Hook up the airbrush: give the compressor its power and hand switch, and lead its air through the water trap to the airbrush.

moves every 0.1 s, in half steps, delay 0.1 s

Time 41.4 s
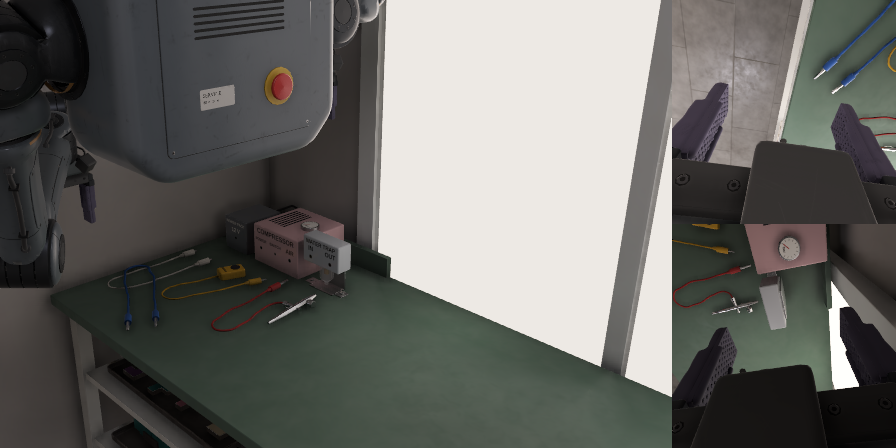C522 R486607656500600500571500570094e539509613 L373639581500600500571500570094e389613498

hold
B500502496
B501506486
B502512472
B504519458
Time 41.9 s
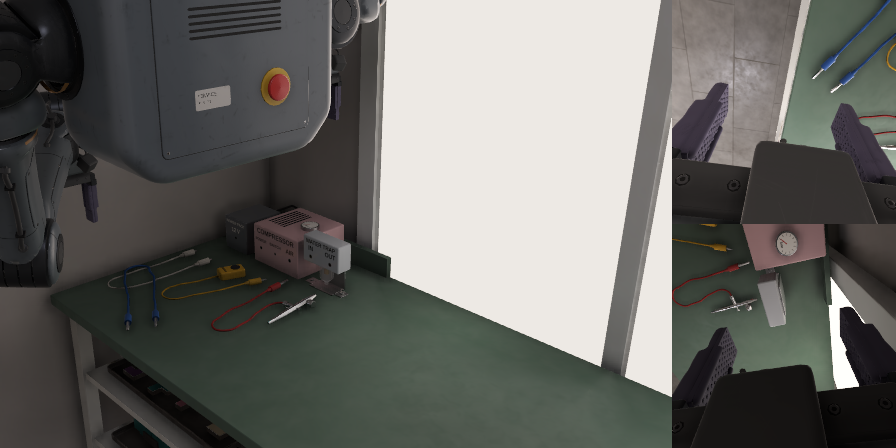C522 R491607653500600500574500567094e541509608 L374639583500600500574500567094e387613499

B505524447
B506528438
B507530432
B507532428
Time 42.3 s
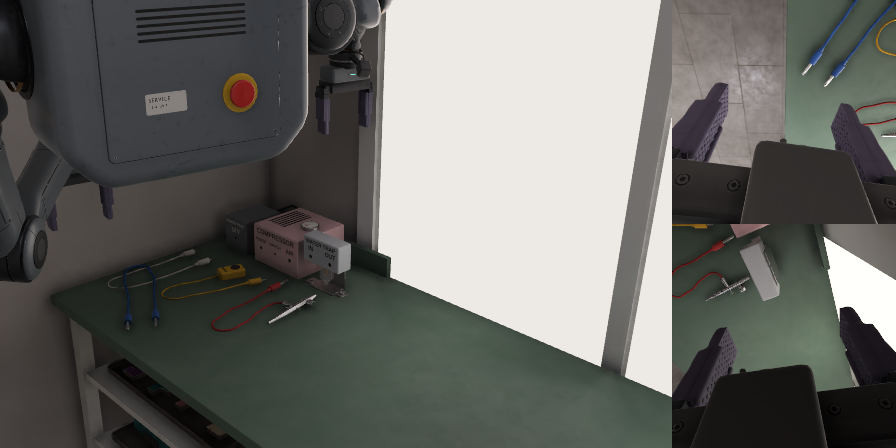C522 R505607640500600500584500555094e547509591 L380639589500600500584500555094e380613503

B507532427
B507531429
B506529435
B505525443
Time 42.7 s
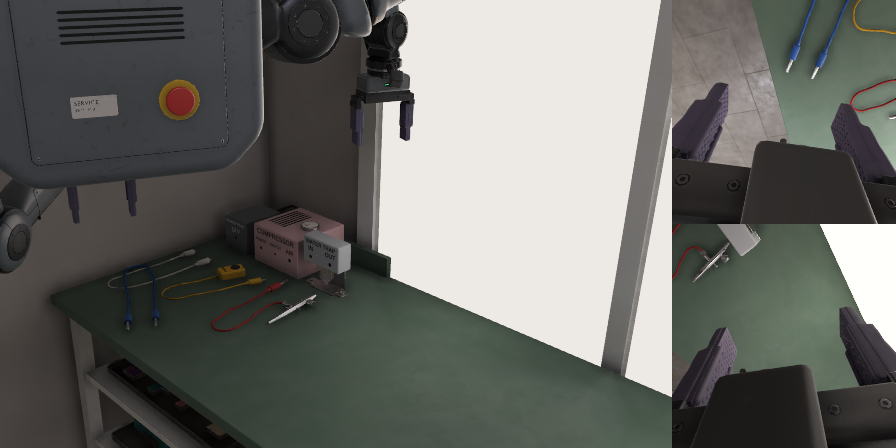C522 R524607615500600500594500533094e553509554 L390639597500600500595500533094e369613514

B504520453
B503515465
B502510479
B501504491
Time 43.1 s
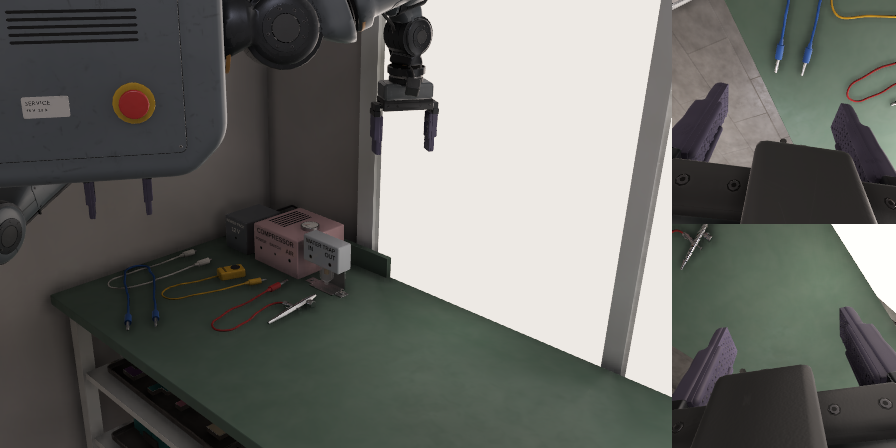C522 R531607603500600500598500522094e553509538 L395639599500600500598500522094e365613520

B503499493
B507498485
B512498473
B516498462
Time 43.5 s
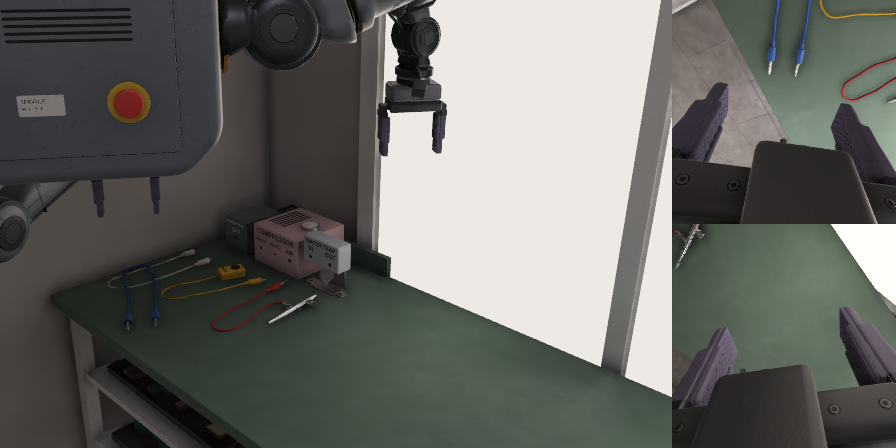C522 R535607601500600500598500519094e554509536 L399639602500600500598500518094e366613522

B520497452
B524496444
B527495437
B529494431
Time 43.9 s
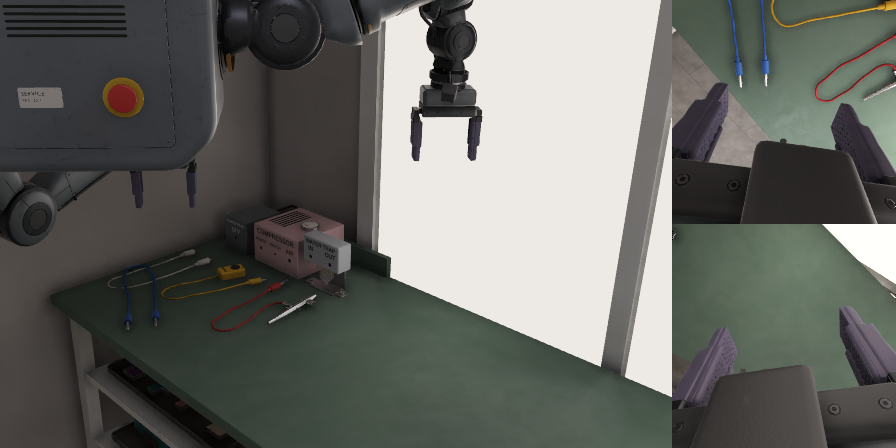C522 R551607591500600500600500503094e559509526 L417639614500600500600500503094e371613538

B531494427
B532494424
B533493422
B533493422
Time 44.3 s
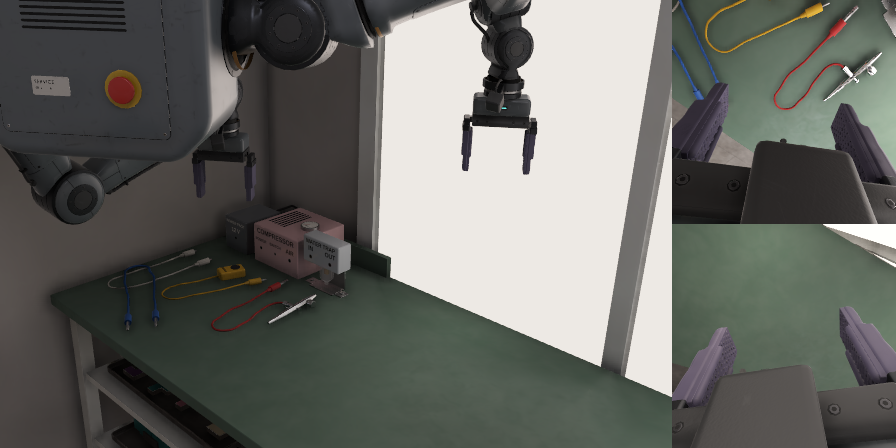C522 R574607570500600500597500478094e566509503 L450639626500600500597500477094e388613567

B532493425
B530494428
B528495433
B526495439
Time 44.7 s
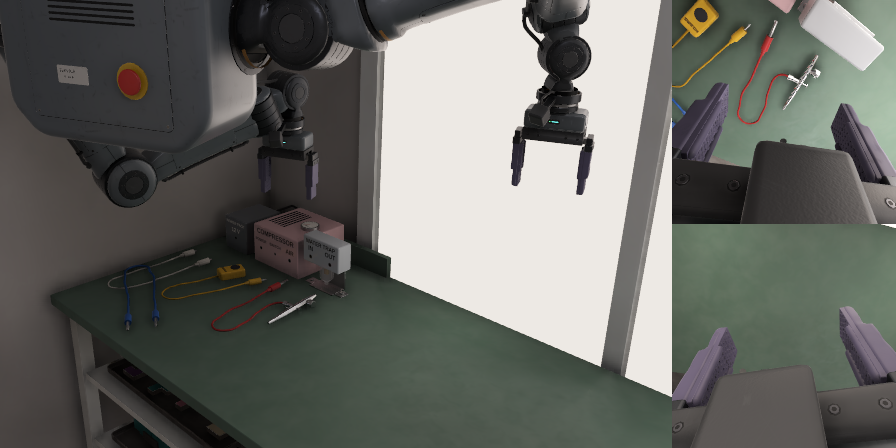C522 R588607550500600500591500459094e566509488 L478639630500600500591500458094e403613582

B523496447
B519497456
B514497466
B510498476
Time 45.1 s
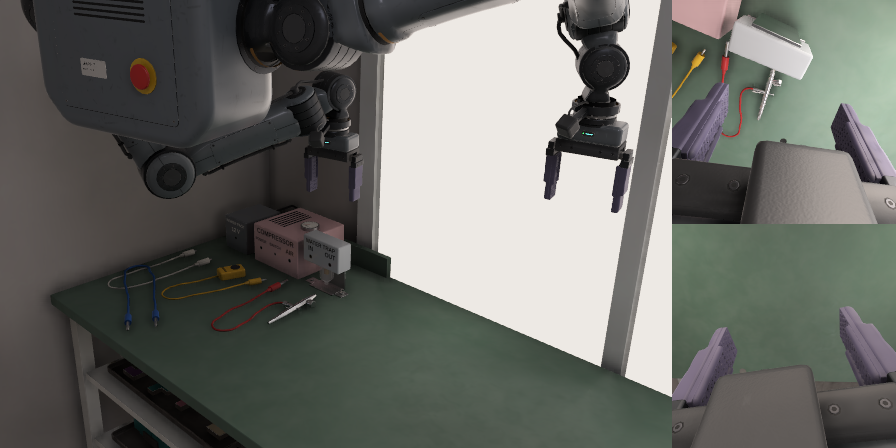C522 R596607532500600500583500444094e564509472 L500638628500600500583500444094e422613595

B505499487
hold
hold
hold
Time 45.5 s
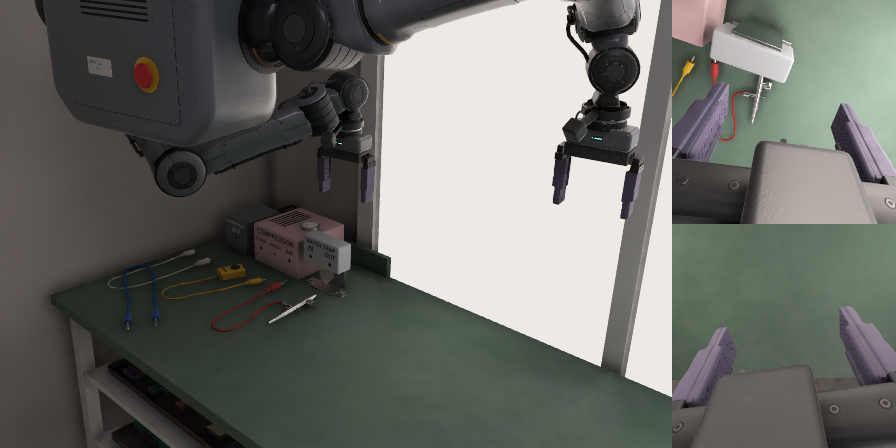C522 R597607529500600500582500442094e564509470 L503639627500600500582500442094e424613596

hold
L483506509504500498460
L464514519508502493460
L444522530516502488460
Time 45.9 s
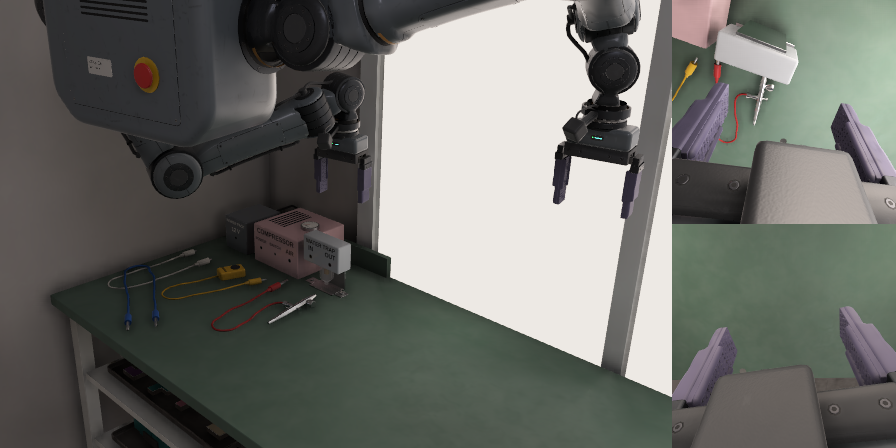C522 R597607529500600500582500442094e564509470 L500640630502600503581500442094e419615596

L430528538520502486500
L417532540515506490460
L415532541507506495460
L413532540501506498500
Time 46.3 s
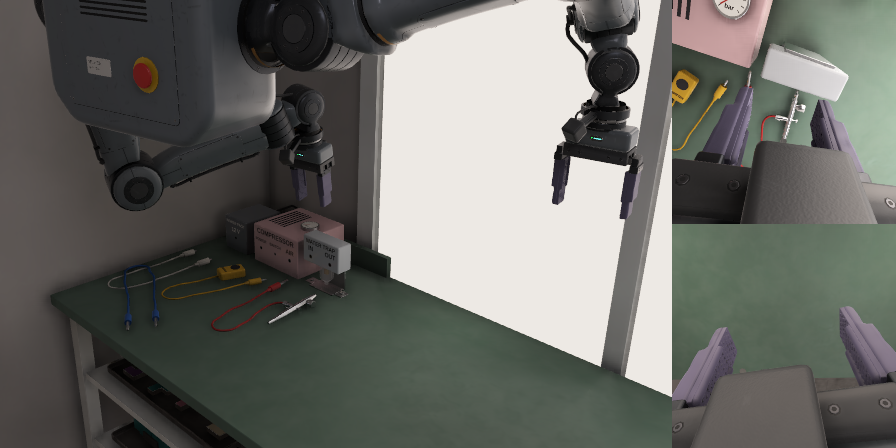C522 R597607529500600500582500442094e564509470 L482647638510599513579500439039e400620593

L413534540499508502500
L412534537498508503500
L412532537498508503500
L411534539498508503500
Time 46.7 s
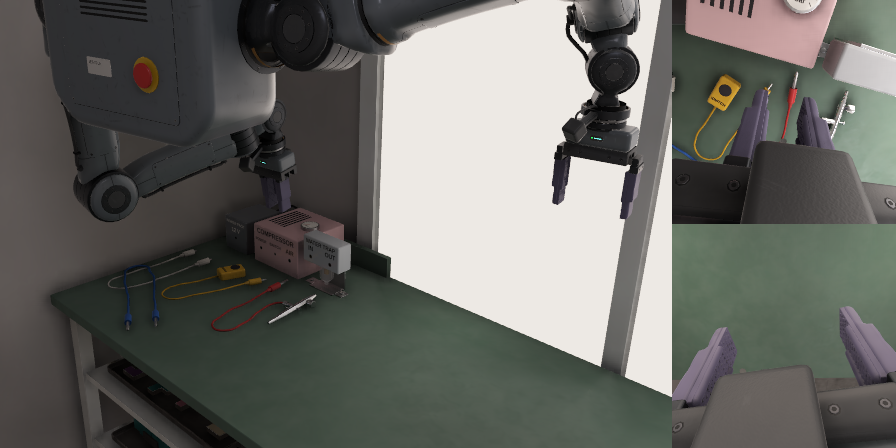C522 R597607529500600500582500442094e564509470 L463654647510599511575500434028e392622583

L413534540498508503500
L412534537495506504500
L412532537493506508500
L410534536492506509500
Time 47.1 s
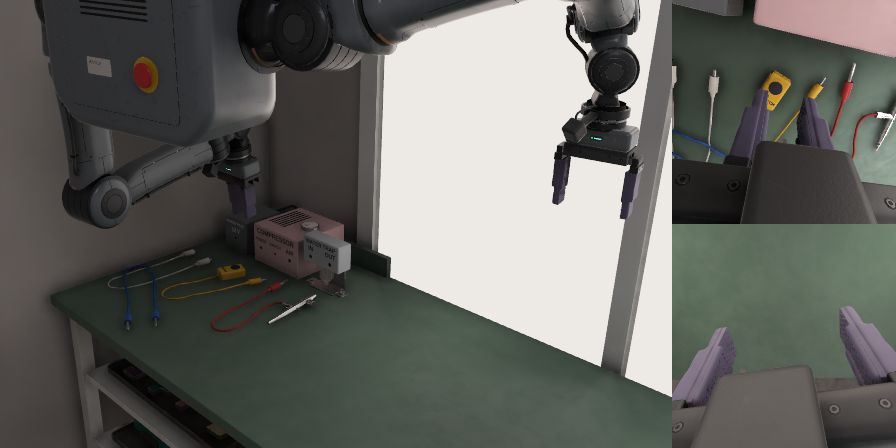C522 R597607529500600500582500442094e564509470 L446661654508599508572499431028e391622577

L412532537492506509500
L425526531492506509500
L441520526494504506500
L461514517497502505500
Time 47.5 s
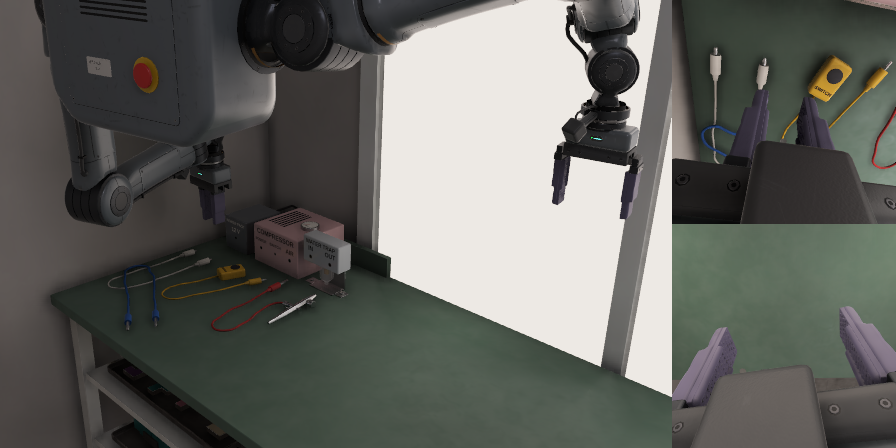C522 R597607529500600500582500442094e564509470 L427667662502600501569499427028e392622578

L477508508498502503500
L488504505
L496502502
hold
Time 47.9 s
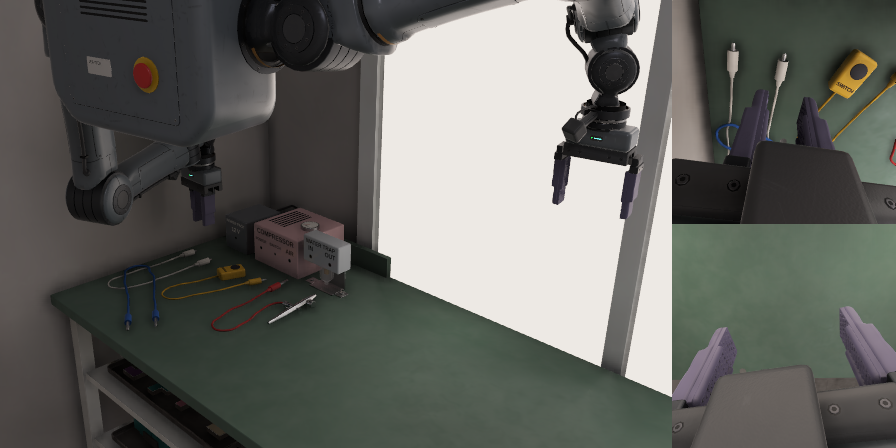C522 R597607529500600500582500442094e564509470 L423669664500600500568500427028e392622579

L500500500
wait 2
L498518499
L495536497
L491556495500502500500
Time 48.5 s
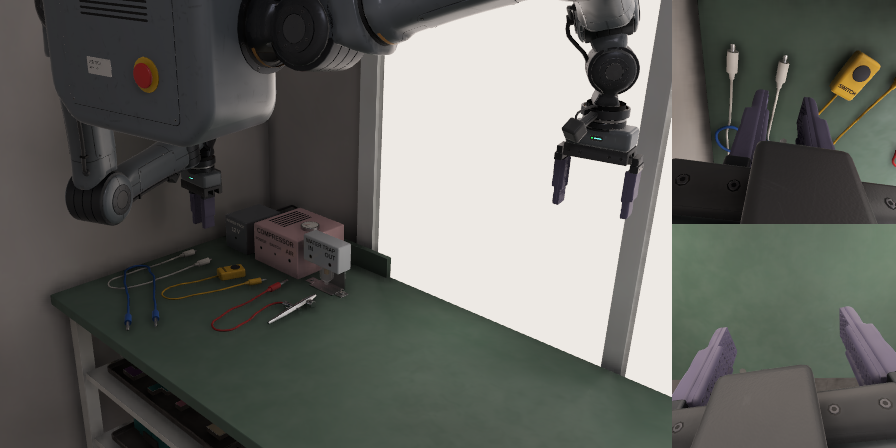C522 R597607529500600500582500442094e564509470 L423672664500600500568500427028e392622579

L490568494
L491570495500502500500
L493564496
L495552497
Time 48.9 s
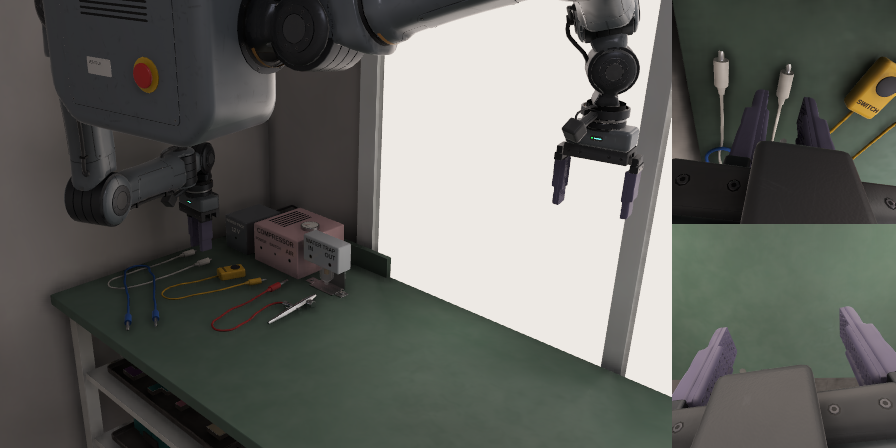C522 R597607529500600500582500442094e564509470 L421686663500600500567500426028e392622577

L499542497
L501528498
L500516500
L499510502
